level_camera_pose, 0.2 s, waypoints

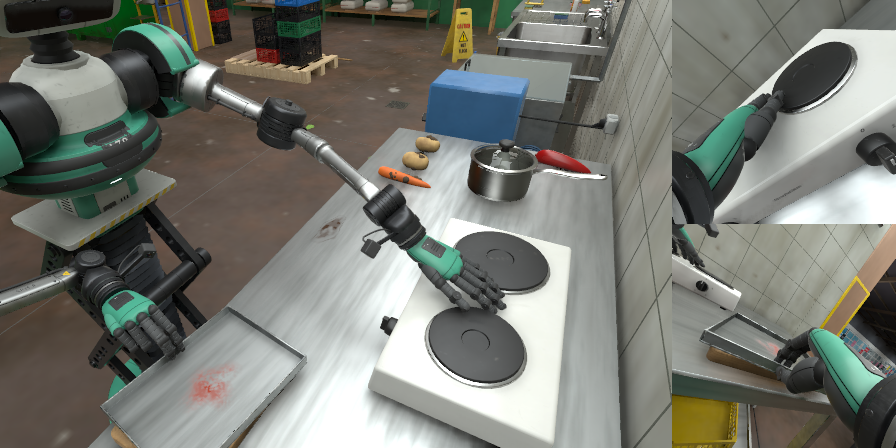R -300 597 460, 54 77 -35, 55 -63 -55, 0, tips 16 43 122, 25 58 125, 6 59 126, -10 43 56, -22 42 51. L 194 590 552, 16 98 -9, -84 19 51, 28, tips 55 -104 75, 27 -142 98, 4 -152 103, -18 -145 97, -39 -121 87. Camera 635, -1 59 81, 100 2 0
R425649365554577465555437445000t500500500i500500500m500500500r500500500l500500500 L548648388516598491416519551028t500500500i500500500m500500500r500500500l500500500

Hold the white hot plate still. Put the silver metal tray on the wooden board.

R425648365555576465554436446010t500492500i500506499m500506499 L546638389513599492415515550023t499500501i502497498m500510509r500499500l499499498
